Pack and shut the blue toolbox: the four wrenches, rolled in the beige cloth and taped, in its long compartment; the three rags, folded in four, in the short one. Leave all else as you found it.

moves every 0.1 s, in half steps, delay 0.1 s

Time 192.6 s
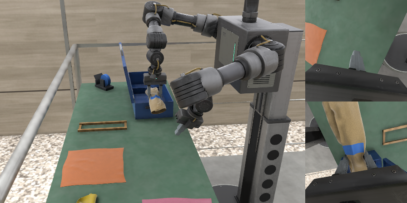C524 R502658611500600500401500488044e499560665 L526675550454585525588540525000e528593480

R490498586
R490496587500498500500
R490496587e525494578
R490498586
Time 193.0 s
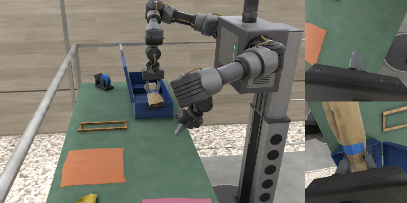C524 R499658629500600499401500488044e503560683 L526675550454585525588540524000e528593480

R491498583
R492498579
R490498573502498501500
R491498567
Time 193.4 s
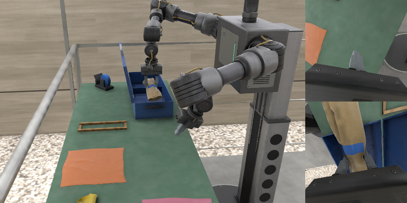C524 R497658647500600499401500487044e509560700 L526675550454585525588540524000e528593480

R493496560e529498548
R495498551e528496542
R495502545e521504534
R496512540e518508530
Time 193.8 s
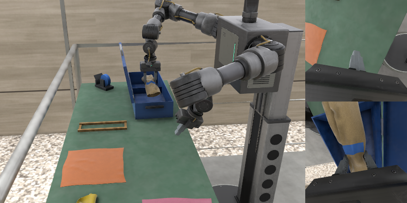C524 R496658661499600500401499486044e515560711 L526675550454585525588540524000e528593480

R497522536
R497528528
R497530519e507530519
R499532511e501540512
